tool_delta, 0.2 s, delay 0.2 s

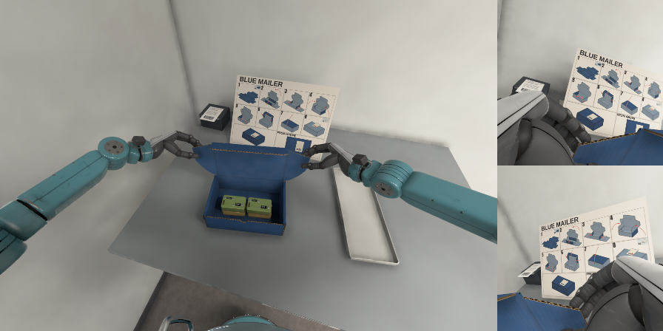R 176 449 423, -85 50 18, 21 0 98, 25, tips 15 27 125, 21 67 125, 4 67 125. L -167 448 464, 87 50 -3, -3 0 -100, 24, tips 15 -28 124, 21 -66 126, 4 -66 125. Base. Head 0 48. Camera 645, 0 75 67, 100 0 0

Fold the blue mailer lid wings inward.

R500500500500500500489t500506500i500495500m500495500 L500500500500500500491t500496500i500506499m500504500 B500500500
